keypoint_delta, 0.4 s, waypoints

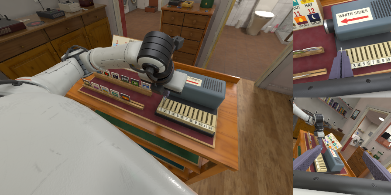R 372 110 19, -49 7 87, 78 -41 47, 128. L 77 344 329, 23 87 43, 88 0 -48, 1. Base. Head 39 49. Camera 466, 0 75 66, 100 0 0

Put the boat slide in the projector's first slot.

R500500500500500500500500500 L501510499494501505502501500 B500500500 E500500
